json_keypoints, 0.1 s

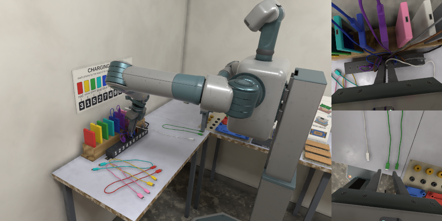R 337 -272 57, 0 0 -100, 11 -99 0, 42. L 664 62 69, 28 0 -96, 0 -100 0, 7. Base. Camera -51 961 733, 44 -80 -41, -86 -50 6
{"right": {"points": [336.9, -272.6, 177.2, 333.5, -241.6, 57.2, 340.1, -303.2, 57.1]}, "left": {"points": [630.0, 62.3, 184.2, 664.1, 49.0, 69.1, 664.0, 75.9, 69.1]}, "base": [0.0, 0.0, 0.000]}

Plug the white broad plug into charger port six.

{"right": {"points": [337.8, -272.7, 176.7, 334.3, -241.7, 56.8, 340.9, -303.4, 56.7]}, "left": {"points": [630.6, 62.2, 168.8, 664.0, 52.1, 53.6, 664.0, 72.1, 53.5]}, "base": [0.1, -0.1, 0.000]}
